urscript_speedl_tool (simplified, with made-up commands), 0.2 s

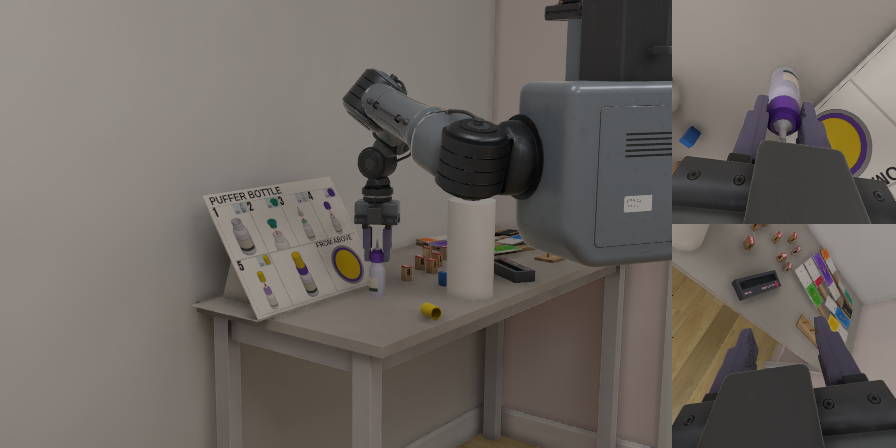R 592 201 1985, -54 60 59, 0 -70 71, 59. L 91 417 1965, 0 100 0, -98 0 20, 32. Base. Camera 510, 0 17 98, 100 0 0

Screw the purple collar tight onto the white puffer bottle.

right: speedl(in_tool([0.139, -0.004, 0.050, -0.35, 0.41, -0.45]), a=5)
right: rq_move(95)
left: speedl(in_tool([0.001, 0.001, 0.002, 0.00, -0.01, 2.01]), a=5)
left: rq_move(180)
set_base([0.000, 0.000, 0.00])
